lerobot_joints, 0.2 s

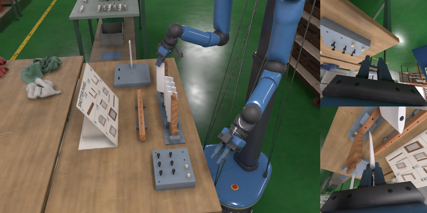R joints -5 -11 126 -22 -101 53, 408 -267 266, 25 -35 -90, 81 58 0, 11. L joints 32 -13 99 23 -50 -36, 453 375 141, 66 7 -75, -10 99 0, 24. Torso joints 845. Base. Camera 986 1000 982, -34 -74 -59, -90 43 -2
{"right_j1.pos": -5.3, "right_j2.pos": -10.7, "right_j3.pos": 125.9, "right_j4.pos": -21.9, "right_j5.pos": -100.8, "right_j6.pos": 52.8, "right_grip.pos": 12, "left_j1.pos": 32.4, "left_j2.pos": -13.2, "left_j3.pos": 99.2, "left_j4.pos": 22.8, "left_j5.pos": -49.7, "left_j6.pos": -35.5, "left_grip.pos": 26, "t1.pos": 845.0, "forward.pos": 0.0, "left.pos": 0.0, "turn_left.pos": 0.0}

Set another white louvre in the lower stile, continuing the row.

{"right_j1.pos": -13.3, "right_j2.pos": -12.8, "right_j3.pos": 127.2, "right_j4.pos": -22.4, "right_j5.pos": -100.7, "right_j6.pos": 54.9, "right_grip.pos": 0, "left_j1.pos": 32.4, "left_j2.pos": -13.2, "left_j3.pos": 99.2, "left_j4.pos": 22.8, "left_j5.pos": -49.7, "left_j6.pos": -35.6, "left_grip.pos": 26, "t1.pos": 845.0, "forward.pos": -0.1, "left.pos": -0.1, "turn_left.pos": 0.0}
